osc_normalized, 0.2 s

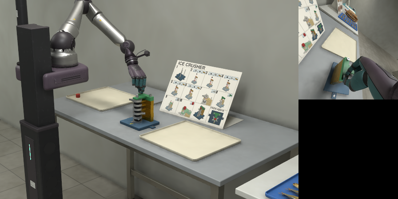R 372 -212 161, 1 1 -100, -26 -97 -1, 1, tips 17 36 124, 16 59 125, 7 45 63, -10 43 56, -22 42 51. Base. Camera -1141 -1862 813, 66 69 -30, 72 -69 0

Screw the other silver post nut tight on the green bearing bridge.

[0.000, 0.000, 0.000, 0.001, 0.004, -0.636, 1.00, 0.000, 0.000, 0.000, 0.000, 0.000, 0.000, 0.000, 0.000, 0.000, 0.000, 0.000, 0.000, 0.000, 0.000, 0.000, 0.000, 0.000, 0.000]
